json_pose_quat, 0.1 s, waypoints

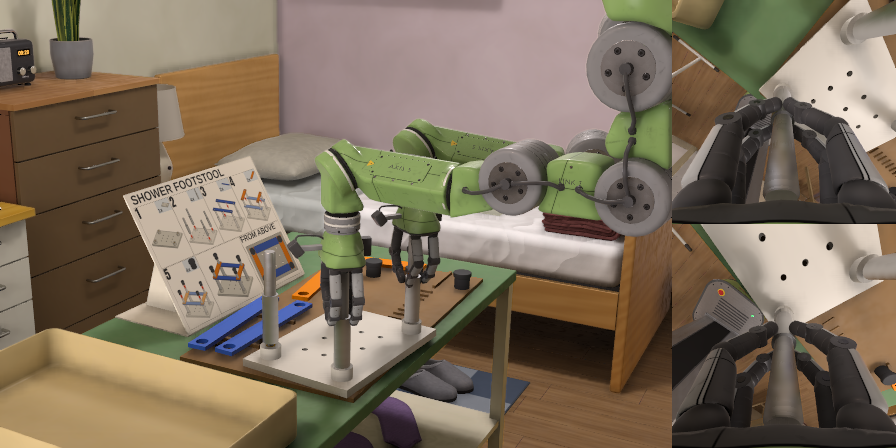R 436 -187 136, 0 0 -100, 67 -74 0, 11, tips 19 -14 147, 18 14 147, -18 6 148, -18 -7 147. L 517 45 139, 0 0 -100, 47 -88 0, 0, tips 18 6 147, 18 -10 146, -18 -15 147, -18 13 147. Base. Camera 141 1481 741, 25 -93 -29, -97 -26 1
{"right": {"position": [0.436, -0.187, 0.136], "rotation": [0.002, -0.933, -0.360, -0.002], "gripper": 0.011, "thumb": [0.019, -0.014, 0.147], "index": [0.018, 0.014, 0.147], "middle": [-0.018, 0.006, 0.148], "ring": [-0.018, -0.007, 0.147]}, "left": {"position": [0.517, 0.045, 0.139], "rotation": [0.000, -0.970, -0.242, 0.000], "gripper": 0.000, "thumb": [0.018, 0.006, 0.147], "index": [0.018, -0.010, 0.146], "middle": [-0.018, -0.015, 0.147], "ring": [-0.018, 0.013, 0.147]}, "base": [0.000, 0.000, 0.000]}

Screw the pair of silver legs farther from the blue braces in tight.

{"right": {"position": [0.437, -0.186, 0.136], "rotation": [0.002, -0.961, -0.276, -0.001], "gripper": 0.000, "thumb": [0.019, -0.004, 0.143], "index": [0.018, -0.001, 0.141], "middle": [-0.018, -0.006, 0.140], "ring": [-0.018, 0.004, 0.141]}, "left": {"position": [0.516, 0.046, 0.139], "rotation": [0.001, -0.988, -0.155, -0.002], "thumb": [0.018, 0.004, 0.146], "index": [0.018, -0.005, 0.146], "ring": [-0.018, 0.014, 0.147]}}
